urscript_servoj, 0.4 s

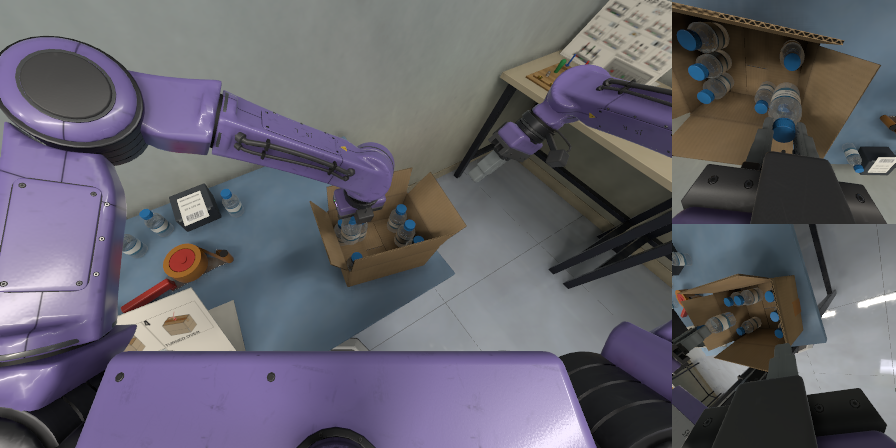R joints 130 54 32 82 -7 -90 14, 520 -335 293, -13 46 -88, 24 -85 -48, 0. L joints 119 3 59 102 -56 -73 -55, 435 -41 240, 19 6 -98, -28 96 0, 30. Torso joints 839. Base. Head 0 60. Camera 117 0 758, 50 0 -87, 0 -100 0
servoj([2.2627, 0.9395, 0.5566, 1.4309, -0.1295, -1.5641, 0.2397]) # right
rq_move(255) # right
servoj([2.0783, 0.0546, 1.0373, 1.7717, -0.9735, -1.2699, -0.9517]) # left
rq_move(174) # left
set_torso([0.839])
set_base([0.000, 0.000, 0.0000])
set_head([0.0000, 1.0497])

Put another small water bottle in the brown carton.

servoj([2.2660, 0.9396, 0.5563, 1.4315, -0.1281, -1.5672, 0.2424]) # right
servoj([1.9277, -0.0213, 0.9251, 1.7142, -1.1637, -1.1334, -0.9127]) # left
rq_move(207) # left
set_torso([0.838])
set_base([0.000, 0.000, -0.0002])
